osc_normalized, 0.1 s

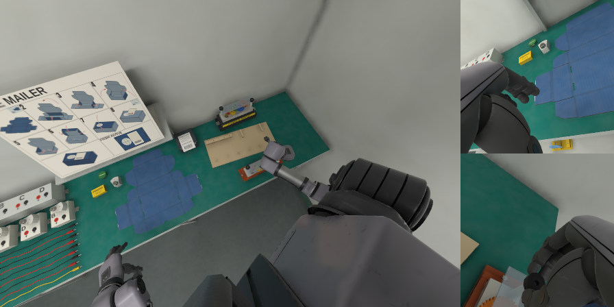R 191 -459 911, 1 1 -100, -48 -87 -1, 17, tips 15 30 124, 22 62 125, 5 63 125, -12 43 55, -28 40 51. L 382 347 1005, 0 0 -100, -100 0 0, 96, tips 15 12 123, 26 -105 124, 5 -106 125, -16 -106 122, -40 -102 103. Base. Camera 198 -42 1729, 24 -27 -93, -74 -67 0

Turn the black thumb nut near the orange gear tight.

[0.002, -0.002, 0.000, 0.001, 0.002, -0.092, 0.92, -0.006, -0.049, 0.013, 0.000, 0.020, 0.006, 0.000, 0.019, 0.013, 0.000, 0.000, 0.000, 0.000, 0.000, 0.000, 0.000, 0.000, 0.000, 0.000, 0.000, 0.000, -1.00, 0.000, 0.000, 0.000, 0.000, 0.000, 0.000, 0.000, 0.000, 0.000, 0.000, 0.000, 0.000, 0.000, 0.000, 0.000, 0.000, 0.000, 0.000]
